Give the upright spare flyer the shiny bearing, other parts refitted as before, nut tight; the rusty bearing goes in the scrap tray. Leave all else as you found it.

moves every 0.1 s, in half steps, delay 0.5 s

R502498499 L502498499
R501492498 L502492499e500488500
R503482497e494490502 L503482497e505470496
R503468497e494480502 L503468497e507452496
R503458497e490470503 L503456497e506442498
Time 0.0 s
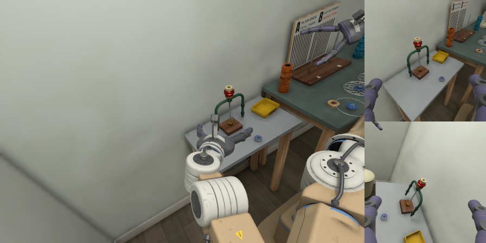C542 R600592426406533511496456590126t500426646i500574647e708597435 L508607353530540587595499468126t500575646i500426647e511595241

R502448499e489462503 L502448499e501442498
R502450499e492458502 L502448499e502442499
R501458498e498464499 L502458499e502448499
R502460499e498466499 L502460499e501452498
R502460499e496468499 L501460498e500454500
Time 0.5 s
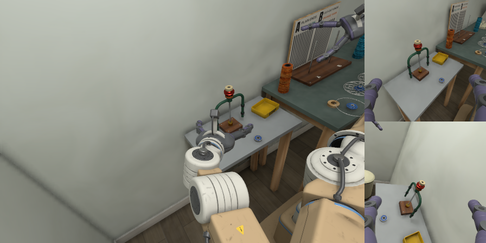C542 R601585425406532511496456590126t500426646i500574647e706593436 L508601353530540587595499468126t500575646i500426647e512586240

R504458499e498464499 L501460498e502450499
R504460499e499464498 L502460499e502452499
R502466499e498470501 L502464499e500460500
R501466498e496472501 L502464499e500462500
R501470498e498474501 L502468499e500464500
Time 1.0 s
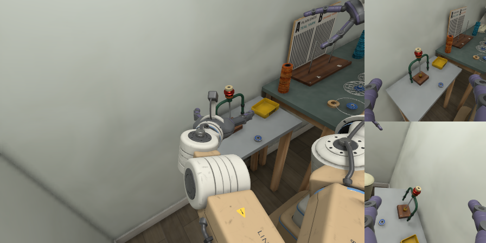C542 R600575426406533511496456590126t500426646i500574647e705584436 L508590353530540587595499468126t500575646i500426647e513574240

R502470499e498476501 L503470497e500464500
R502466499e500472500 L503468497e500456500
R501472498e503472497 L502472499e500450500
R503486497e502488499 L502484499e501466502
Le501486502
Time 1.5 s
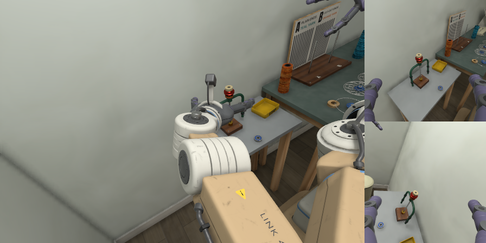C542 R600564426406533511496457590126t500426646i500574647e704573436 L508580354530540587595499468126t500575646i500426647e513560239

R502498499
hold
hold
hold
B503505505
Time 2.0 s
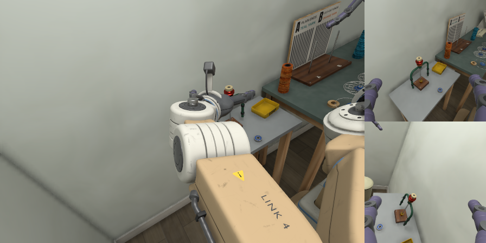C542 R600560426406533511496456590126t500426646i500574647e704568435 L508575353530540587595499468126t500575646i500426647e514551239

B508515516
B514528530
L491502497 B520539542
B524547551
B526551554
B526551554
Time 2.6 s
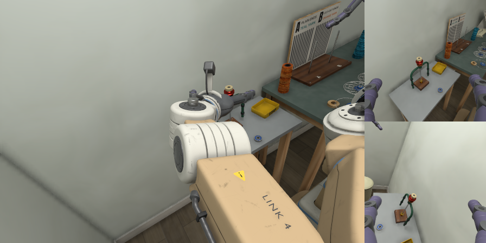C542 R600559426406532511495456590126t500426646i500574647e703568436 L508575353529540587595499469126t500575646i500426647e514551239

B523546550
B520539542
B514527529
B508515516
hold
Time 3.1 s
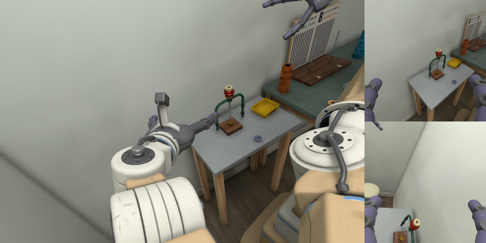C542 R554560418406533494479457588126t500426646i500574647e649568447 L476575330513540591599498486126t500575646i500426647e503551216

hold
hold
hold
hold
hold
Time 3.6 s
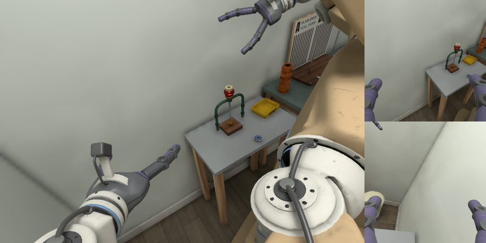C542 R527559408407533483469456585126t500426646i500574647e625568449 L460575312503539592600498498126t500575646i500426647e501551205

hold
hold
hold
R502498499498500499500t500501500i500499500
R501504504488502493500t500512500i500488500
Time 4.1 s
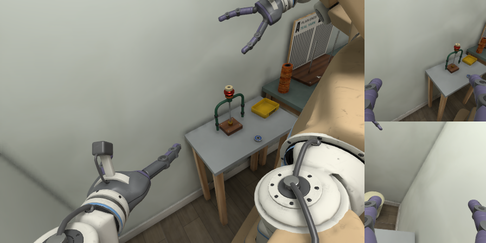C542 R527559409407533483469457585126t500426646i500574647e624568449 L460575312503540592600498498126t500575646i500426647e500551205

R502510508475504487500
R502516512463506480500t500510499i500490499e508496500
R503522516452508473500t500507499i500490499e512492498
R503524518449512469500t500506500i500489500
R501526518449516467500t500506500i500488500e498490501
